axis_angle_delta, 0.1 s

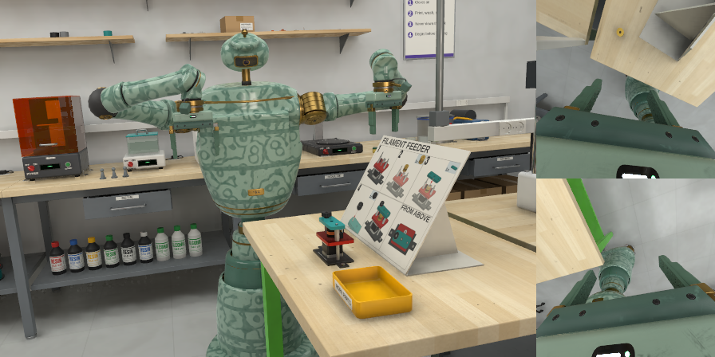R 399 -200 1101, 0 0 -100, 0 -100 0, 110. L 336 410 1123, 0 0 -100, 28 -96 0, 80. Base. Camera 1727 -195 1262, -97 15 -19, 16 99 -6

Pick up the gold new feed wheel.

right position: 0.0 0.0 0.0; rotation: -0.34 -0.94 -0.06 0.1
left position: 0.0 0.0 0.0
base: -0.1 0.7 -0.6
